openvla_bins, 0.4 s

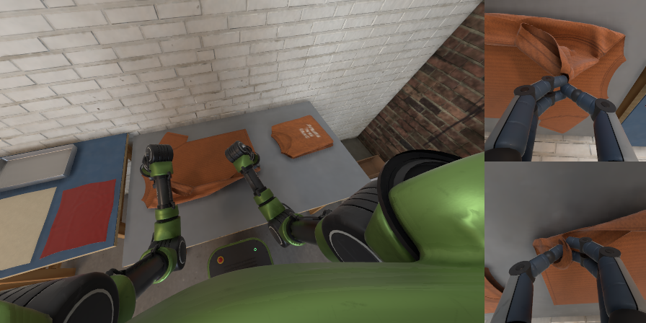R 40 46 886, -2 45 89, -96 23 -14, 1, tips 0 -8 142, 12 9 144, -12 10 144. L -378 83 784, -3 42 91, -96 22 -14, 0, tips 0 1 141, 12 -5 144, -12 -3 143. Base. Head -15 58. Camera 855, 0 -53 -85

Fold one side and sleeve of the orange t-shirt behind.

127 123 134 124 128 128 0 128 128 128 128 128 128 128 128 128 123 117 144 122 130 127 0 128 128 128 128 128 128 128 128 128 128 128 128 128 128
